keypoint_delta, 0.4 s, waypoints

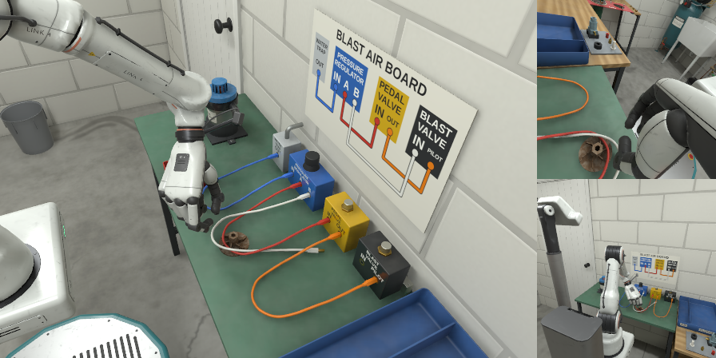R -122 692 617, 28 96 -3, -32 6 -95, 5, tips 24 47 154, 25 86 156, 9 62 104, -14 57 93, -30 56 84. Base. Camera 796, 1 67 74, 100 -1 0

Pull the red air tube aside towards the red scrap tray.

R497509525491503480483502493t500501500i500499500m500501499r500499499l500500500 B500500500
